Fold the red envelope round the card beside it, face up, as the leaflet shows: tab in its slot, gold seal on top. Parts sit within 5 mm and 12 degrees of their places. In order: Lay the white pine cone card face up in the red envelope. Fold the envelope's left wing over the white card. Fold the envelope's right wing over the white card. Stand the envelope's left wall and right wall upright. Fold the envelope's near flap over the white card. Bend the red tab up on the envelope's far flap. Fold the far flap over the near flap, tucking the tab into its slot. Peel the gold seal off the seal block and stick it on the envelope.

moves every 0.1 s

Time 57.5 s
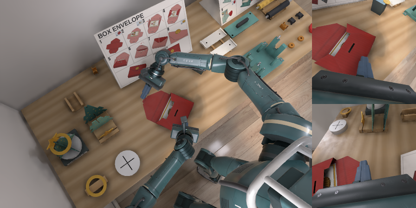C573 R484755337456568441420500560000e578703347 L533755307514574566598500479000e480696214

R504496499
R503496499
R503497499
hold
hold
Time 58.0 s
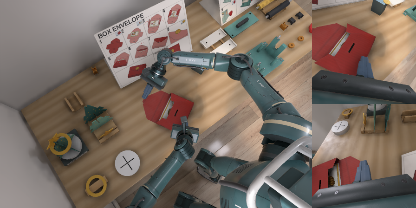C573 R485753336456568441420500560000e581702348 L533755307514574566598500479000e480696214

hold
hold
R494507504502496499500
R489514508503492498500
R487518507504491498500
R490519504504491498500
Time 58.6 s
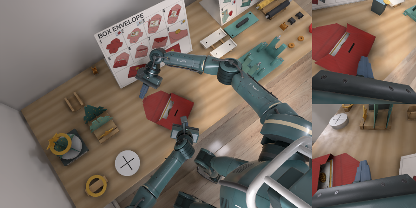C573 R481758339465572440414500550000e570703344 L533755307514574566598500479000e480696214

R493517502
R497515501501499499500
R499512501
R500508501
R501505500
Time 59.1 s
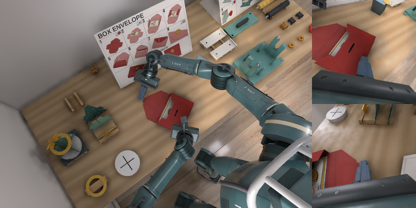C573 R480763339467573440412500548000e563704339 L533755307514574566598501479000e480696214

R503505499
R506505498
R507505497
R506504498
R504502498
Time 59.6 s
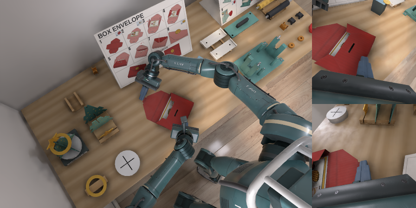C573 R482763338466573441413498549000e567705341 L533755308514574566598500479000e480696214

R504501499
hold
R504500498
R504500498
hold
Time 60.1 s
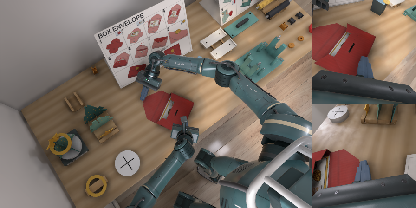C573 R483763338467573441412499548000e568705342 L533755307514574566598500479000e480696214

hold
hold
hold
R502498500499500499512
R505497499499500498526
R506498499499500497500
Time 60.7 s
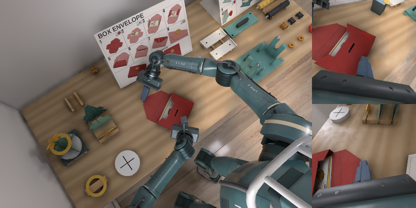C573 R484762337468573440412501548000e569704342 L533755307514574566598500479000e480696214

R505500499498500497500
R502502499
R501505499
R500506499
R501506500
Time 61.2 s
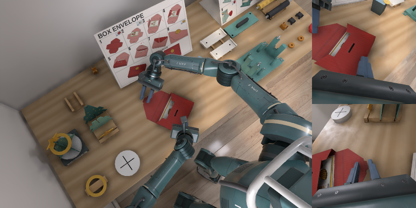C573 R486763336470573439412504548026e569705343 L533755308514574566598500479000e480696214

R502505500
R504504499
R505504498
R505504499
R504504499501500501500
